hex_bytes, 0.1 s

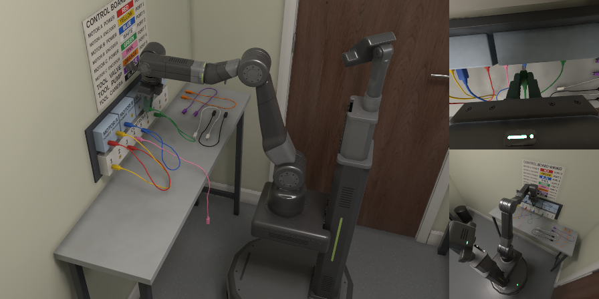R -276 962 1532, -17 98 5, 30 0 95, 13. Base. Camera 1177, 1 60 80, 100 -1 0

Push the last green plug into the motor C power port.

800800800800800800FFF800800800
